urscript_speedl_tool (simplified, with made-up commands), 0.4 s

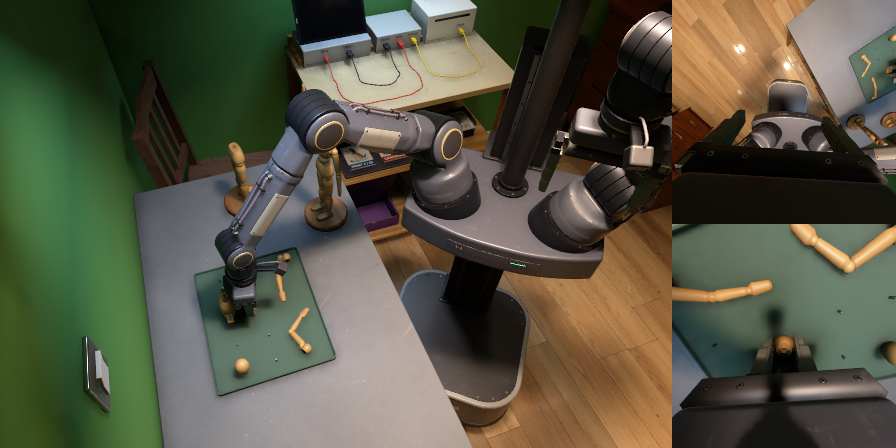R -209 1066 636, 0 100 -1, 14 -1 -99, 29. L 357 541 507, 0 100 0, -94 0 35, 110. Base. Camera 1088, 0 77 64, 100 1 0

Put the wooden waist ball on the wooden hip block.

right: speedl(in_tool([0.001, -0.109, -0.127, 0.00, -0.02, 0.45]), a=5)
right: rq_move(255)
left: speedl(in_tool([0.000, 0.000, 0.000, 0.00, 0.00, 0.00]), a=5)
left: rq_move(0)
set_base([0.000, 0.000, 0.000])
